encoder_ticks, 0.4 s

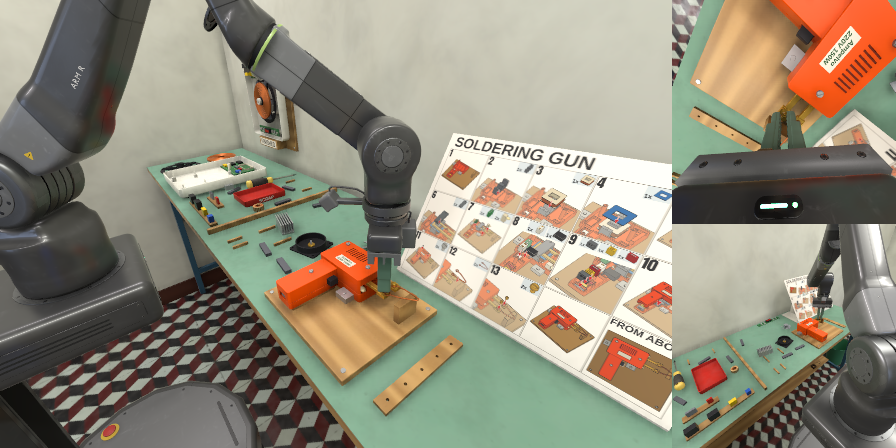R joints 36 53 76 0 51 -168, 480 -381 73, 0 0 -100, 74 67 1, 8. Torso joints 487. Base. Camera 179 -667 402, 52 72 -47, 79 -61 -5
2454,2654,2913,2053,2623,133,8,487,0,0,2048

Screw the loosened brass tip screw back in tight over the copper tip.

2455,2653,2911,2053,2626,132,0,487,0,0,2048
